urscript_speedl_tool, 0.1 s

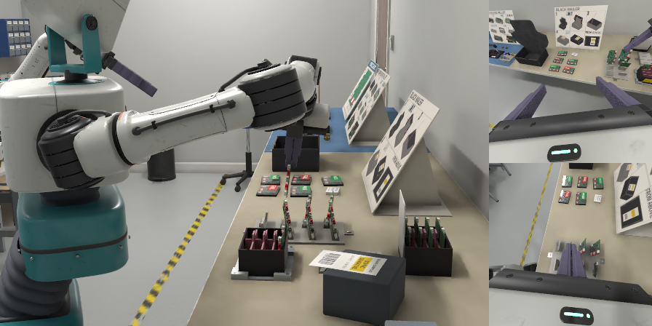R 98 303 1324, -4 80 60, 98 13 -11, 1. L -252 158 1570, 76 61 20, 25 0 -97, 128. Base. Camera 474, -1 22 97, 100 2 0

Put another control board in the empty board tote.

speedl(in_tool([-0.192, -0.041, -0.130, -0.03, 0.01, -0.15]), a=5) # right
rq_move(255) # right
speedl(in_tool([0.000, 0.000, 0.000, 0.00, 0.00, 0.00]), a=5) # left
rq_move(0) # left
set_base([0.000, 0.000, 0.00])
